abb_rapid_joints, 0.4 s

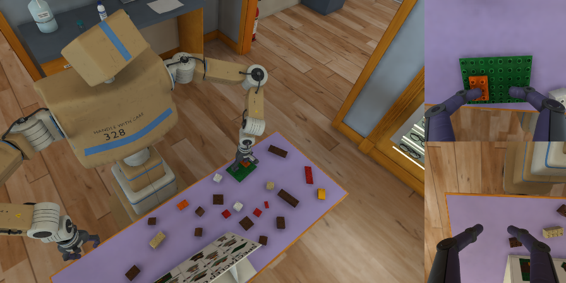R joints 111 53 -126 124 -67 -1 67, 312 -340 862, 0 0 -100, 0 100 0, 43, tips 0 -30 146, 0 30 147. L joints 75 60 -105 102 -62 -14 -133, 317 396 740, 0 0 -100, 12 -99 0, 43, tips 0 30 130, 0 -30 131. Torso joints 484. Base. Camera 771 -146 1861, -47 37 -80, 60 80 2
T_ROB_R: MoveAbsJ [111.0,52.8,-125.7,123.9,-67.0,-1.1,67.1], vmax, fine, tool0;
T_ROB_R: g_MoveTo 43.5;
T_ROB_R: Set_thumb [0.0,-30.3,146.2];
T_ROB_R: Set_index [0.0,29.8,146.5];
T_ROB_L: MoveAbsJ [74.8,59.8,-105.3,101.8,-62.1,-14.1,-133.2], vmax, fine, tool0;
T_ROB_L: g_MoveTo 43.3;
T_ROB_L: Set_thumb [0.0,30.2,130.4];
T_ROB_L: Set_index [0.0,-29.7,131.1];
Set_torso [484.2];
Set_base [0.0,0.0,0.0];

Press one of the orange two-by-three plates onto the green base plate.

T_ROB_R: MoveAbsJ [110.9,52.7,-125.6,123.7,-66.9,-1.0,67.1], vmax, fine, tool0;
T_ROB_R: g_MoveTo 43.8;
T_ROB_R: Set_thumb [0.0,-30.1,146.4];
T_ROB_R: Set_index [0.0,29.6,146.6];
T_ROB_L: MoveAbsJ [71.7,57.8,-105.9,98.2,-58.6,-14.7,-135.1], vmax, fine, tool0;
T_ROB_L: g_MoveTo 42.9;
T_ROB_L: Set_thumb [0.0,29.6,129.9];
T_ROB_L: Set_index [0.0,-29.3,131.0];
Set_base [-0.2,-0.2,0.0];
